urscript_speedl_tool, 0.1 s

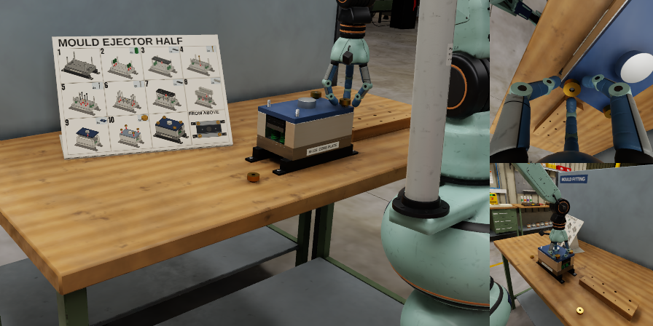R 258 331 1355, 1 100 0, -72 1 69, 39, tips 0 -27 147, 24 14 147, -24 14 146. Base. Camera 1380, 1 35 94, 100 -4 0

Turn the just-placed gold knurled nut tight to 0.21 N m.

speedl(in_tool([-0.006, 0.004, 0.000, -0.01, 0.06, -2.23]), a=5)
rq_move(185)
set_thumb([0.000, 0.000, 0.000])
set_index([0.000, 0.000, 0.000])
set_middle([0.000, 0.000, 0.000])
set_base([0.000, 0.000, 0.00])
